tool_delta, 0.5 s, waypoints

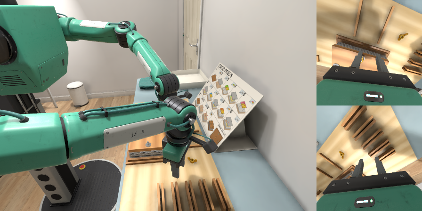R 33 438 344, 0 100 0, -46 0 -89, 36. L 13 456 562, -1 100 0, 18 1 -98, 42. Base. Camera 1360, -4 51 86, 100 7 0

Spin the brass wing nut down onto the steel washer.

R500500500 L457515501500501500499 B500500500
